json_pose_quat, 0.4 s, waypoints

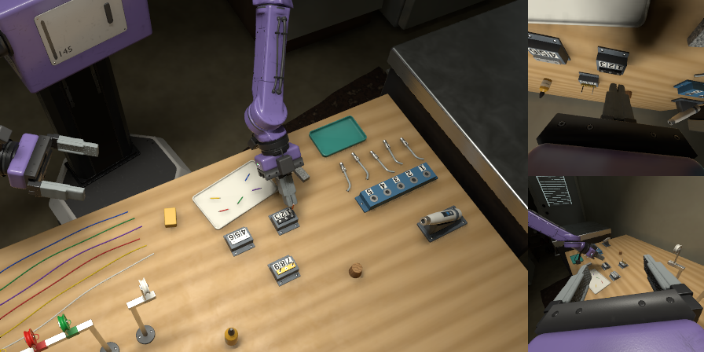R 478 -193 303, 68 72 -15, 73 -67 12, 94. L 674 168 77, 65 -14 -74, 20 98 0, 2. Camera 1080 -311 1199, -37 36 -86, 63 78 5
{"right": {"position": [0.478, -0.193, 0.303], "rotation": [0.220, -0.676, -0.342, -0.614], "gripper": 0.094}, "left": {"position": [0.674, 0.168, 0.077], "rotation": [0.356, 0.094, 0.929, -0.037], "gripper": 0.002}}

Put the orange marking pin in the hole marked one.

{"left": {"position": [0.677, 0.168, 0.057], "rotation": [0.357, 0.094, 0.929, -0.037], "gripper": 0.000}}
